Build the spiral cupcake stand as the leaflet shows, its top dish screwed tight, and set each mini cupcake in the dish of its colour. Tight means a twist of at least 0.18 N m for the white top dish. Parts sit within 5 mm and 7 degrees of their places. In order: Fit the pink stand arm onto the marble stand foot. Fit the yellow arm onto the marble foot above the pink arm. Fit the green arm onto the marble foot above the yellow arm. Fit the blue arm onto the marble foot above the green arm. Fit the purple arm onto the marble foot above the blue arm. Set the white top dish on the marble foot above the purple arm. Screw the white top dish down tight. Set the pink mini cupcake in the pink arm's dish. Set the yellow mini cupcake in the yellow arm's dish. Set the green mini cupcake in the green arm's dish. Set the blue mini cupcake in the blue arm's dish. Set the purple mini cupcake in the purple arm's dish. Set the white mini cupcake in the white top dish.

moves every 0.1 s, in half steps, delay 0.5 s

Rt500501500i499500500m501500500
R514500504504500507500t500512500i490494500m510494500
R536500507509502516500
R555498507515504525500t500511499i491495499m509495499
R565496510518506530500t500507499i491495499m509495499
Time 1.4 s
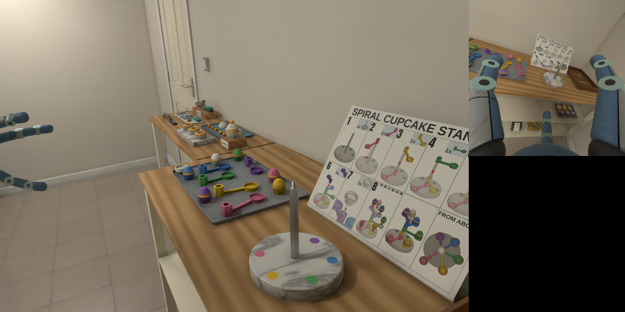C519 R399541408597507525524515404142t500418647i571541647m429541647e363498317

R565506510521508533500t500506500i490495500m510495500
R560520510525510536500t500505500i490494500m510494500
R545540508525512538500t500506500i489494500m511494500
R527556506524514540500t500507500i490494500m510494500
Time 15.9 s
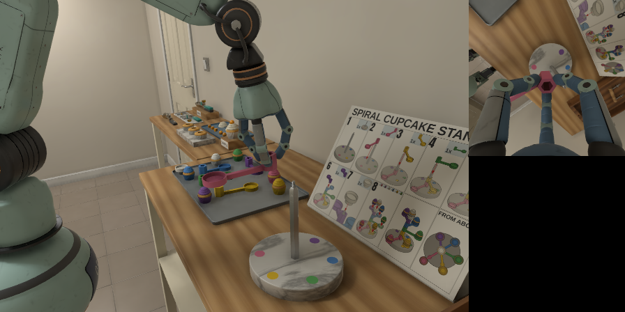C519 R514556404517598506565493425022t500479646i517510646m486508646e423460405

hold
R500500500499502498500
hold
R500500500500500500500
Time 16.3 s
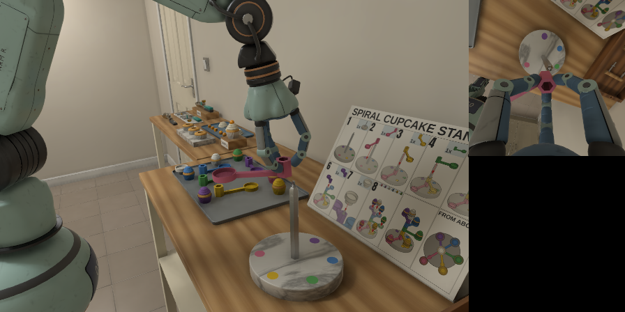C519 R520555394517598499529494404022t500479646i517510646m485508646e427462404

hold
hold
R510506511501498504500
R520512521500496506500
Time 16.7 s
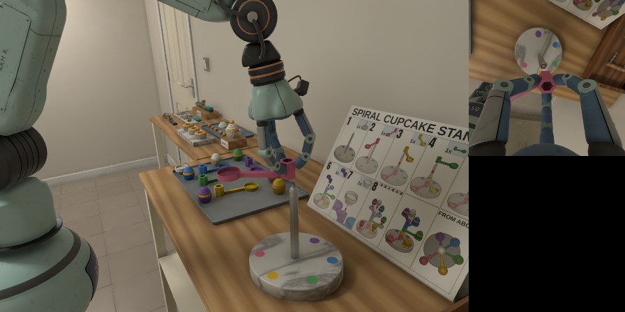C519 R520555393518598498525493403022t500479646i517510646m485508646e427462404

R516520516500498506500
R506524506
R500524500
R497522499
R498522501
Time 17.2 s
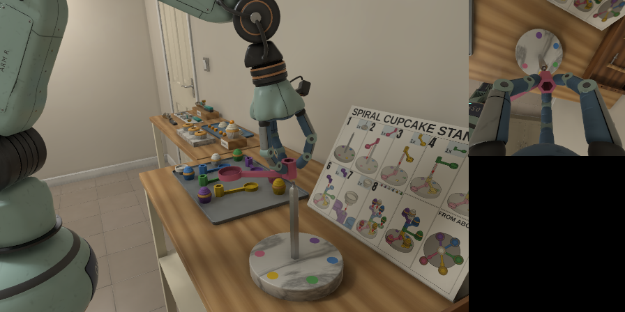C519 R522556395515599498526494404022t500479646i517510646m485508646e431463404

R500522500
R500528500500498500500
R500536500497496499500
R499542503489498499500
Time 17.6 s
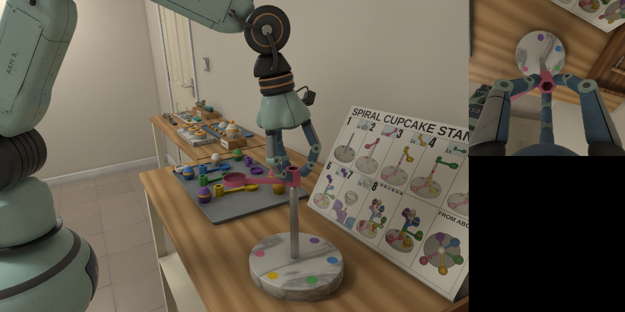C519 R523562396514599498527494404022t500479646i517510646m485508646e433465404

R499544504479500501500
R499542504470500499500
R497538505466502499500
R497536505464502499500
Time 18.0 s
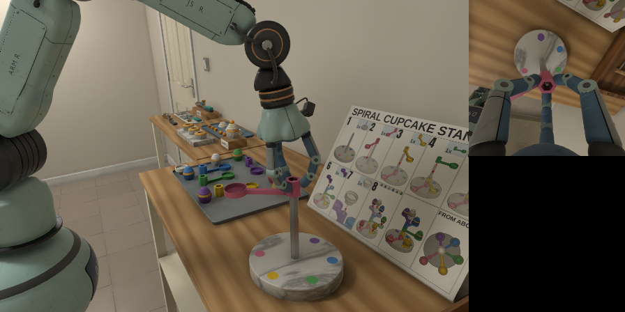C519 R523568396515599498528494404022t500479646i517510646m485508647e435466404

R499540504464502499500i490492495m511493494
R499542504466504499500
R499546503468504500500
R501558502481502500500
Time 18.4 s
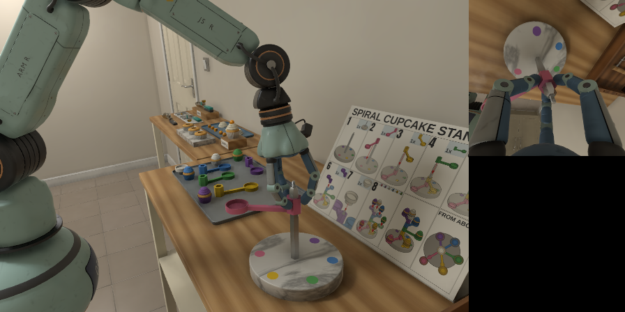C519 R523577396515596478527475407022t500480645i517511646m485508647e439469409

R500570500491500499500
R499568498t500503500i490490494
R501564497
R501548497
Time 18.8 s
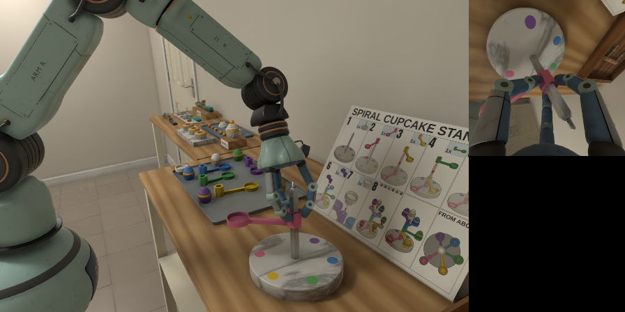C519 R522585397514588455526453415022t500482644i518513647m485509647e445475416

R500530500m513492493
R499516498
hold
hold
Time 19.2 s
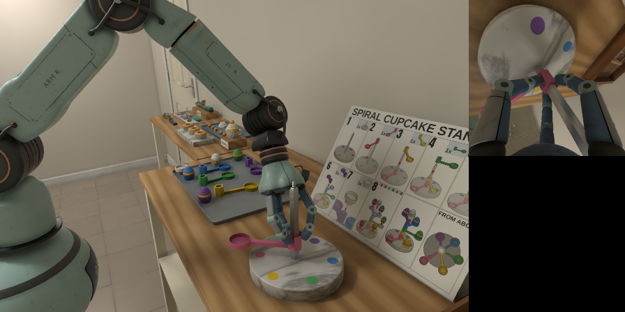C519 R522599397515587452525450417023t500482644i518513647m484510648e452482418

R502508499500502500500t500501500i494494497m506495497
Rt500499500i499500500m500499500
R500506500t500497500i502501500m498501500
R501502502498498501500t500495501i504501500m497501500
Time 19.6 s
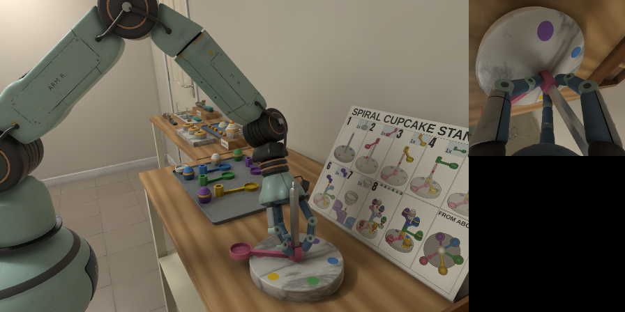C519 R522602397515587452525450417023t500483644i518513647m485511648e453484418

R499496504t500488502i509503499m487506499
R497488509t500482502i512505499m483508498
R494474519t500487502i509503499m488505499
R489462535501498502500
R478462556502484512500m499500500
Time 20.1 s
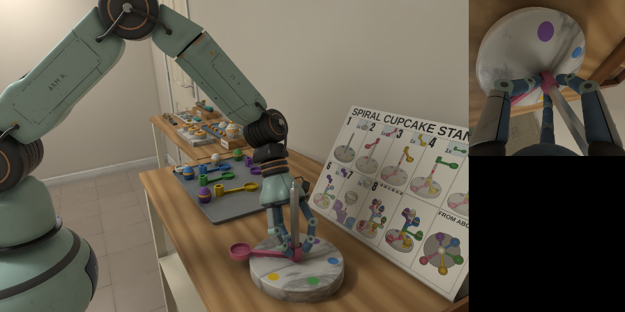C519 R522603397515587452525450417027t500481644i520515648m483512648e454484418

R470468575503468522500
R468484576505458528500
R467494572508450531500
R468498568508446531500
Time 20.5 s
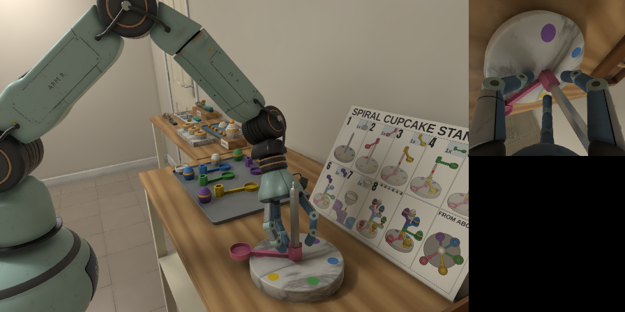C519 R521598401515587452526450417056t500465646i531518647m469519647e451481420

R470498563509446528500
R470500561509444528500
R473502558509444527500
R472502556511444526500
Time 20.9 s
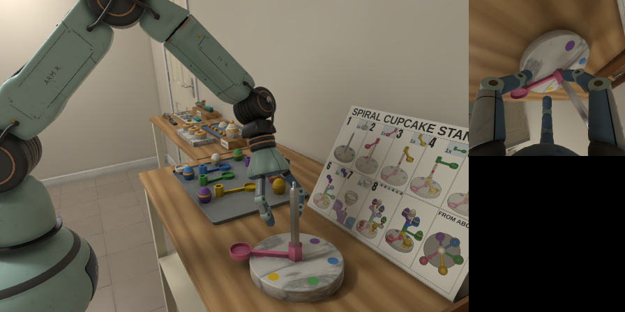C519 R515594416512590458554459427056t500465646i531518646m469518647e445477425

R474500555513442525500
R474500555514442523500
R474500555513442521500
R473500553515442518500
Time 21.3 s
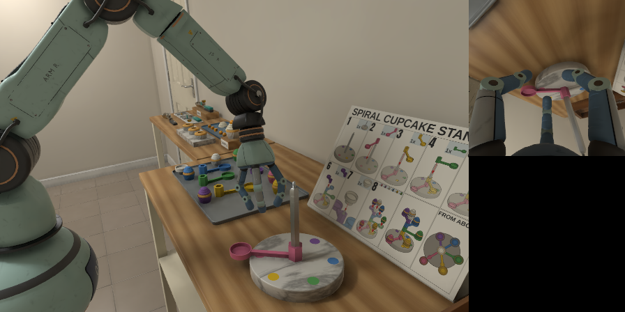C519 R508593430508594468586478455056t500465646i531518646m469518647e442475428

R473502553514442516500
R473502553515440514500
R473500558517440513500
R473500558517440513500
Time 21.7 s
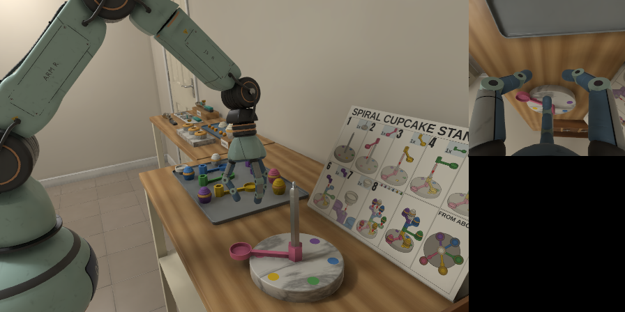C519 R502593443502598479600497496056t500465646i531518646m469518647e440474430

R471500558516438511500
R470500561518440509500
R470500563520440508500
R469500565521440506500
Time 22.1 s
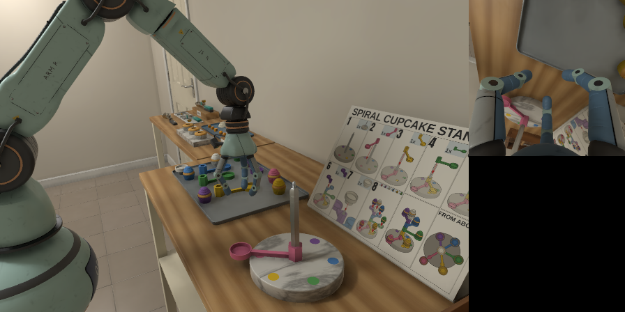C519 R496594455498599489591506540056t500465646i531518646m469518647e438474433

R468502568520442504500
R470502561518450503500
R476500548513464502500
R485500530509478501500
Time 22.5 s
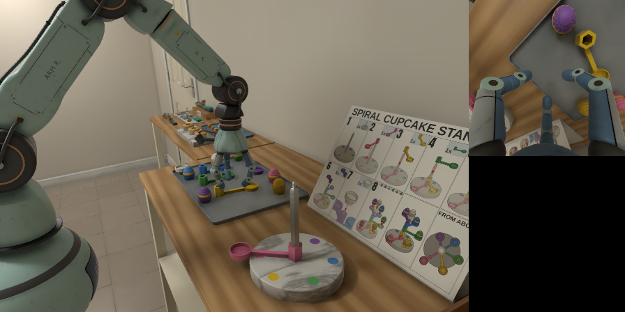C519 R489594469493600500563505577056t500465646i531518646m469518647e436474436

R492500515504488501500
hold
R501500502
R500500500502500499500
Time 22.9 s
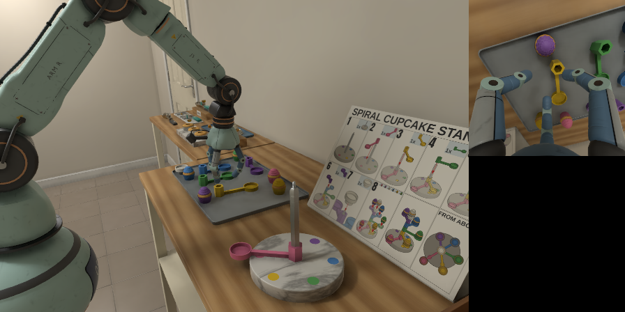C519 R482594483488599509528495596056t500465646i531518646m469518647e435475439

hold
hold
hold
R499522503t500504500i496497500m504497500
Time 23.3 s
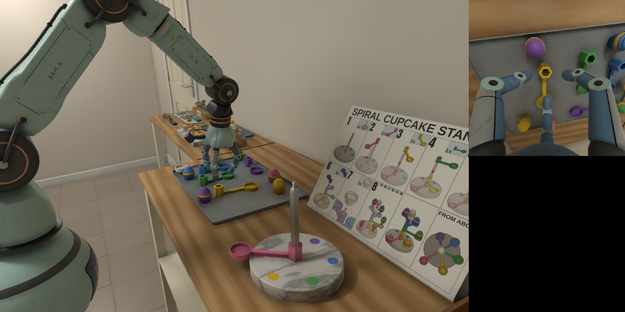C519 R481594486487599511520492598056t500465646i531518646m469518647e435475440

R495544504501502502500
R495550504t500504500m505497500
R496544501500502500500t500504500i496498500m505497500
R498536501t500504500i496498500m505497500
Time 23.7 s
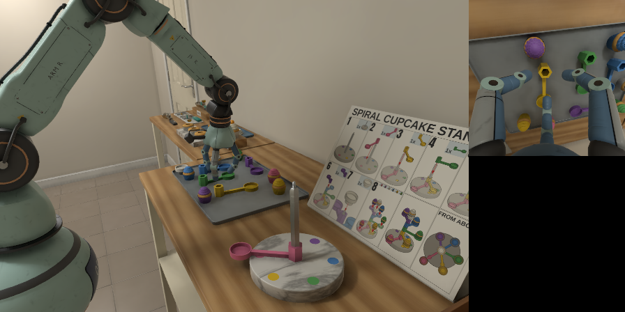C519 R481594486487599512520491598056t500465646i531518646m469518647e435475440

R498530501t500504500i496498500m505497500
R500518500t500504500i496498500m505497500
Rt500504500i496498500m505497500
Rt500504500i496498500m505497500
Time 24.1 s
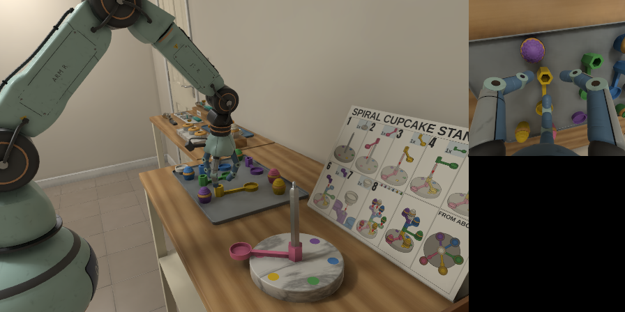C519 R480603487487598512521491597047t500469646i528516646m473516647e438479443

Rt500504500i496498500m505497500
Rt500504500i496498500m505497500
Rt500504500i496497500m505497500
Rt500504500i496497500m503499499
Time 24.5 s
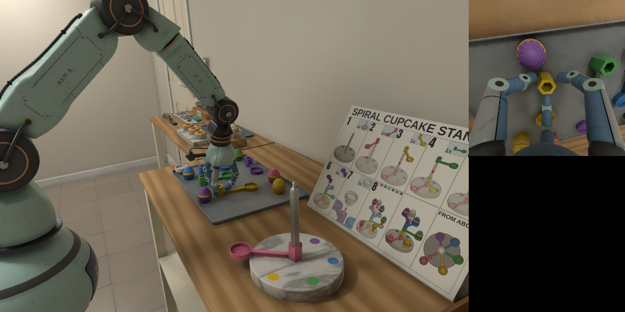C519 R480608487487598512522491597036t500474646i523513646m479512647e440481444

Rt500501499i498498499m504498498
Rt500505498i493496497m508496496
Rt500507497i490495495m511493495
Rt500506498i492496496m508495496
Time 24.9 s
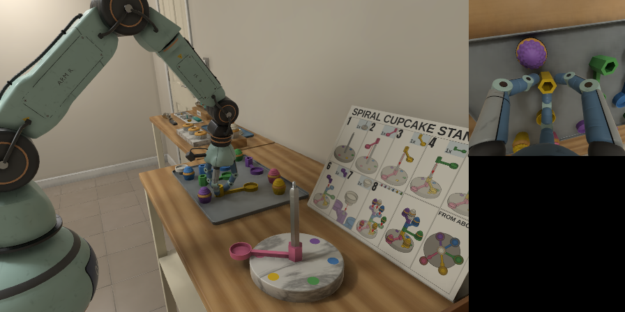C519 R480608487487598512522491597026t500478646i519511647m484509647e440481444

hold
R500494500
R502466493500504500500i493497497
R506438481500512500500
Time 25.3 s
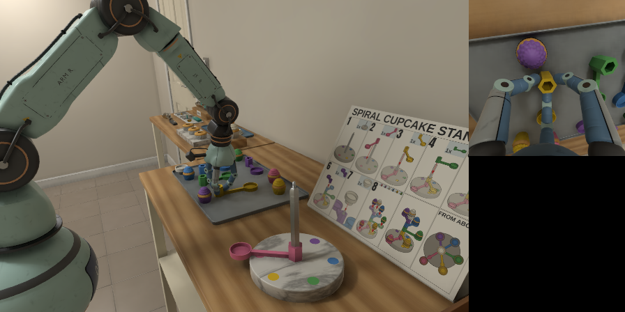C519 R480608487487598512522491597023t500479646i518510647m485509647e440481444

R515424461500530500500
R523424442500548500500
R527430430500558500500
R529434427501564502500
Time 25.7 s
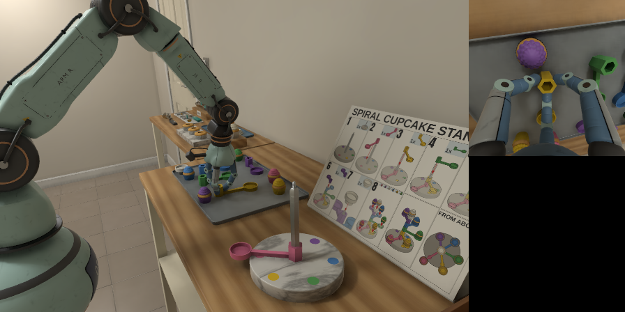C519 R480606487487598512522491597023t500479646i517510646m485508647e439479443

R527436430501566502500t500507497i492496496m509494495
R528438432500566500500t500508496i491495495m510494494
R528440432498566501500m511493494
R526442432498568501500
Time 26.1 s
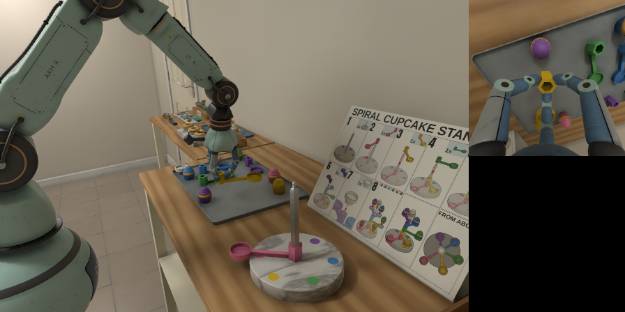C519 R484590477491598515547491588023t500479646i517510646m485508647e432469432

R527444434500570500500i491495496
R528448432500570500500
R529456429499568498500
R530462427499568498500
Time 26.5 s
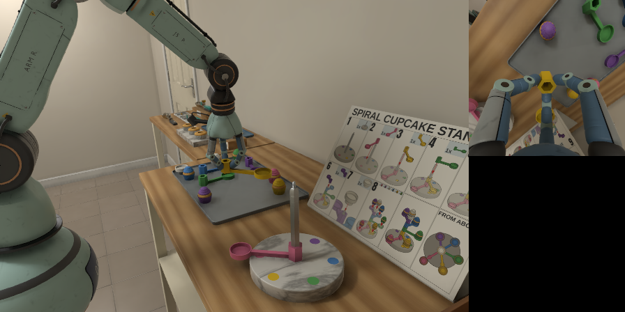C519 R490576462499598519584490554022t500480646i517510646m485508647e424462422

R531466422498570501500
R533474422498568501500
R536480418499568498500
R537486414499568498500
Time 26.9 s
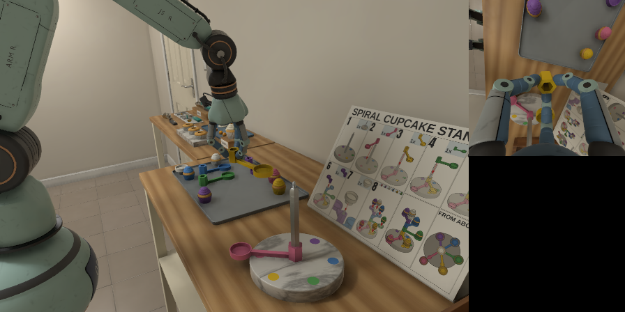C519 R497564446509598517599490504022t500480646i517510645m485508647e417458415

R537492414497566499500
R538496411498566501500
R539496413498560501500
R537496414497556499500
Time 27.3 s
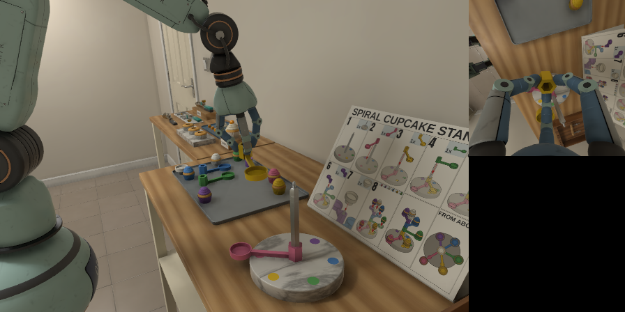C519 R504557429516598510588490454022t500480646i517510645m485508647e416457411

R530498431497544499500
R521498449499530498500
R513498468499518498500
R508498485
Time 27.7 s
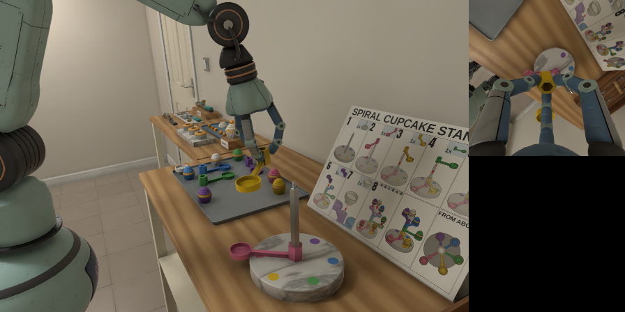C519 R512556409519598501555490417022t500480646i517510645m485508647e421459407

R503500495498504501500
R501500497
Rt500508497i492494497m511494494
hold
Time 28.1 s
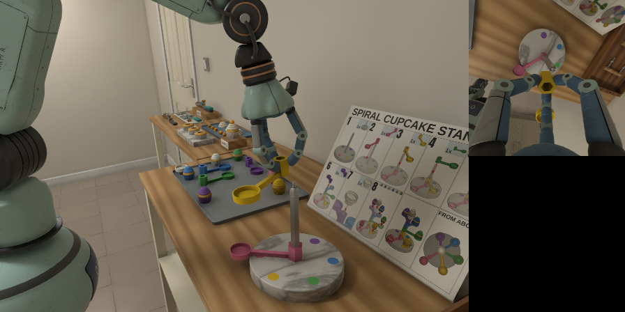C519 R518555395519598495528490405022t500480646i517510645m485508647e425461405

hold
R517504507503496508500
R533508510503494516500
R528518508503496514500
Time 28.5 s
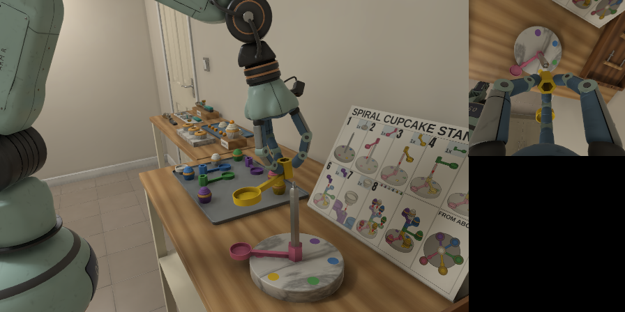C519 R519555393519598494525489404022t500480646i517510645m485508647e426461405

R514524504502498506500
R503524501
R497522499
R497522499
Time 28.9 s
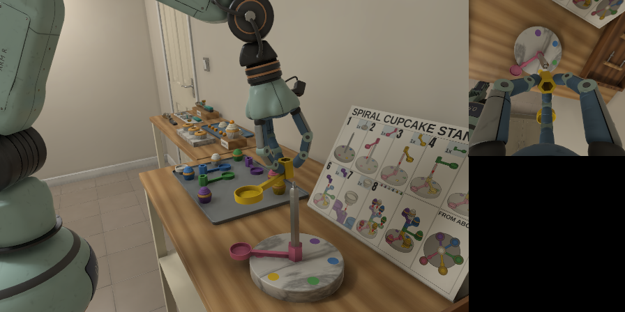C519 R521555394515599495528491404022t500479646i518509646m485508646e432464404

R502522499
R500524500i490495496m510493495
R500530500498498501500
R503540501491496499500
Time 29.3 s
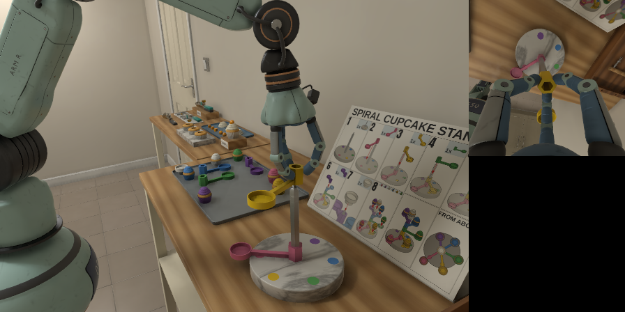C519 R524560395511599496529493405022t500479646i518509646m485508646e436467404

R501548504482498497500
R501546504473500496500
R501542504467502496500t500509496i493495496m512494494
R500538506465504495500
